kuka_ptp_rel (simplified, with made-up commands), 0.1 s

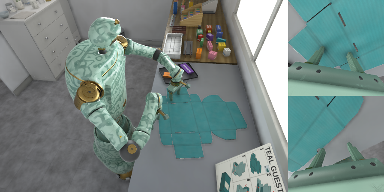R joints 70 35 -76 124 109 -122 144, 379 -115 37, 0 2 -100, -31 -95 -1, 69. L joints 64 33 -65 104 104 -123 72, 476 149 15, 0 0 -100, -53 -85 0, 71. Torso joints 265. Base. Camera 510 -737 927, -20 67 -72, 98 21 -7

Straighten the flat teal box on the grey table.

R: PTP_REL {A1 -0.68, A2 -0.42, A3 2.76, A4 -4.68, A5 -0.30, A6 -0.25, A7 -10.31}
L: PTP_REL {A1 -0.10, A2 -0.04, A3 0.01, A4 -0.08, A5 -0.13, A6 0.07, A7 -0.09}
